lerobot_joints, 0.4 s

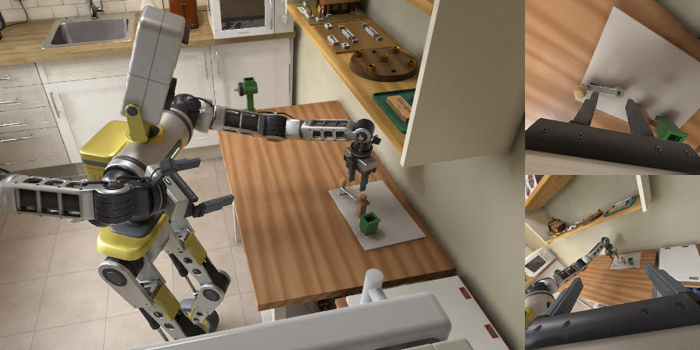R joints 37 139 -21 125 24 51 -66, 323 -225 1292, 50 81 -30, 80 -57 -20, 110. L joints 67 26 -39 44 -135 99 50, 597 337 901, 1 1 -100, 72 -70 0, 49. Torso joints 411. Base. Camera 631 -864 1854, -23 75 -62, 96 28 -2
{"right_j1.pos": 37.4, "right_j2.pos": 139.0, "right_j3.pos": -21.4, "right_j4.pos": 124.8, "right_j5.pos": 24.4, "right_j6.pos": 51.3, "right_j7.pos": -66.1, "right_grip.pos": 100, "left_j1.pos": 67.2, "left_j2.pos": 26.0, "left_j3.pos": -38.6, "left_j4.pos": 44.0, "left_j5.pos": -134.8, "left_j6.pos": 99.4, "left_j7.pos": 49.8, "left_grip.pos": 44, "t1.pos": 410.8, "forward.pos": 0.0, "left.pos": 0.0, "turn_left.pos": 0.0}

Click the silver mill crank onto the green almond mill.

{"right_j1.pos": 37.3, "right_j2.pos": 138.9, "right_j3.pos": -21.5, "right_j4.pos": 124.8, "right_j5.pos": 24.4, "right_j6.pos": 51.4, "right_j7.pos": -66.2, "right_grip.pos": 100, "left_j1.pos": 68.6, "left_j2.pos": 21.0, "left_j3.pos": -39.9, "left_j4.pos": 33.2, "left_j5.pos": -135.8, "left_j6.pos": 93.6, "left_j7.pos": 49.8, "left_grip.pos": 44, "t1.pos": 410.8, "forward.pos": 0.0, "left.pos": 0.0, "turn_left.pos": 0.0}
